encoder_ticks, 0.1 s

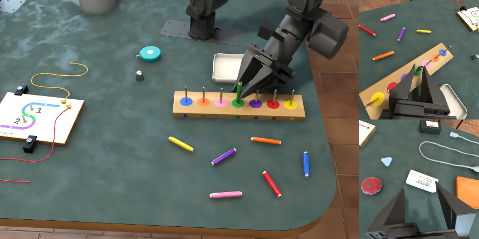R joints -33 -46 156 36 60 119, 302 -316 884, 68 16 -72, 49 -82 29, 75. L joints -63 9 134 45 43 82, 301 433 830, 60 -41 -68, -54 -84 3, 20. Camera 950 494 1417, -67 -19 -72, -26 97 -2
1672,1524,3826,2454,2730,3406,75,1334,2146,3575,2558,2542,2984,20

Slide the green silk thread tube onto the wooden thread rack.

1672,1524,3826,2454,2730,3406,75,1332,2145,3573,2565,2543,2981,24
